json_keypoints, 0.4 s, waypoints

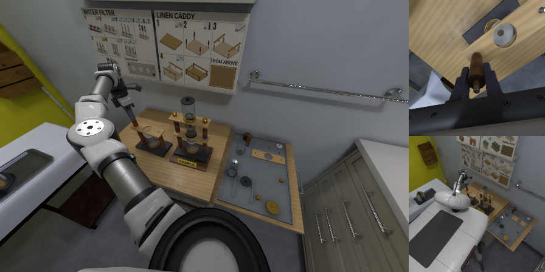R 785 428 224, 0 0 -100, -67 -74 0, 24. Base. Head 4 47. Camera 249 6 673, 68 5 -73, 7 -100 0
{"arm": {"points": [785.0, 427.6, 343.9, 799.8, 444.0, 223.9, 770.4, 411.3, 223.9]}, "base": [0.0, 0.0, 0.000], "head": [0.071, 0.820]}

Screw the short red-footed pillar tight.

{"arm": {"points": [786.0, 426.8, 340.9, 805.9, 424.7, 221.0, 766.4, 428.7, 220.9]}, "base": [-0.1, -0.1, 0.000], "head": [0.069, 0.819]}
